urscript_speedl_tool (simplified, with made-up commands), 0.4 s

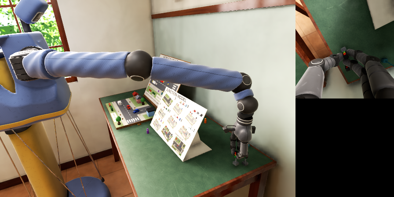R 371 623 698, -2 100 6, 11 -5 99, 1, tips 0 -14 176, 15 14 178, -15 5 175. Base. Camera 702, -4 39 92, 100 10 0

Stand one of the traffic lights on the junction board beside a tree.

speedl(in_tool([0.064, 0.100, -0.201, -0.02, -0.02, -0.21]), a=5)
rq_move(255)
set_thumb([0.000, 0.000, 0.000])
set_index([0.000, 0.000, 0.000])
set_middle([0.000, 0.000, 0.000])
set_base([0.000, 0.000, 0.000])
